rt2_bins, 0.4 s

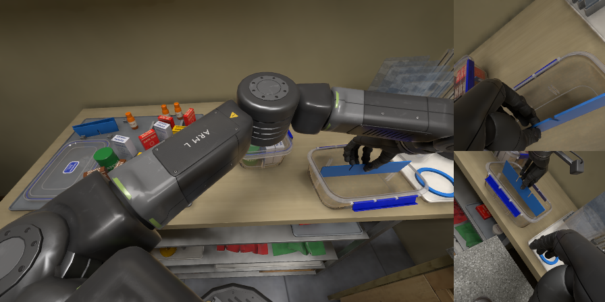R 460 -399 1021, 0 0 -100, 50 86 0, 96, tips 15 -12 123, 21 106 124, 4 106 125, -13 107 122, -28 104 102. L 552 -76 943, -7 -4 -100, -71 -70 8, 3, tips 15 -38 125, 21 -51 124, 4 -62 125, -13 -57 122, -28 -65 109. Base. Head 34 43. Camera 99 42 1342, 55 41 -73, 55 -83 -4

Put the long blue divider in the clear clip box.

0 128 128 128 128 128 128 0 128 128 128 128 128 128 128 128 128 128 128 128 128 128 128 129 129 124 124 136 137 255 128 128 128 128 128 128 128 128 128 128 128 128 128 128 128 128 128 128 128 128
